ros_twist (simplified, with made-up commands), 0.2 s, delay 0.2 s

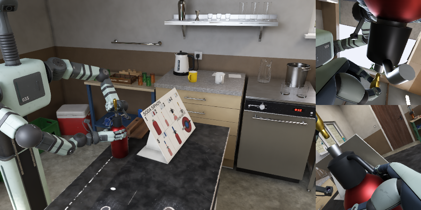R 445 209 158, -1 99 -14, 100 1 0, 76, tips 14 -3 105, 19 82 105, 4 89 105, -10 92 102. L 443 215 295, 69 -49 54, 58 81 0, 5, tips 14 -27 104, 13 -52 105, 6 -37 53, -9 -36 47. Base. Camera 1128 -721 788, -39 83 -40, 91 42 -2

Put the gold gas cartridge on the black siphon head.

right_twist: {linear: {x: 0.000, y: 0.000, z: 0.000}, angular: {x: 0.00, y: 0.00, z: 0.00}}
right_gripper: {position: 0.061}
right_thumb: {thumb_x: 0.000, thumb_y: 0.000, thumb_z: 0.000}
right_index: {index_x: 0.000, index_y: 0.000, index_z: 0.000}
right_middle: {middle_x: 0.000, middle_y: 0.000, middle_z: 0.000}
right_ring: {ring_x: 0.000, ring_y: 0.000, ring_z: 0.000}
left_twist: {linear: {x: 0.000, y: 0.009, z: -0.023}, angular: {x: 0.00, y: 0.00, z: 0.00}}
left_gripper: {position: 0.000}
left_thumb: {thumb_x: 0.000, thumb_y: 0.000, thumb_z: 0.000}
left_index: {index_x: 0.000, index_y: 0.000, index_z: 0.000}
left_middle: {middle_x: 0.000, middle_y: 0.000, middle_z: 0.000}
left_ring: {ring_x: 0.000, ring_y: 0.000, ring_z: 0.000}
cmd_vel: {linear: {x: 0.000, y: 0.000}, angular: {z: 0.00}}
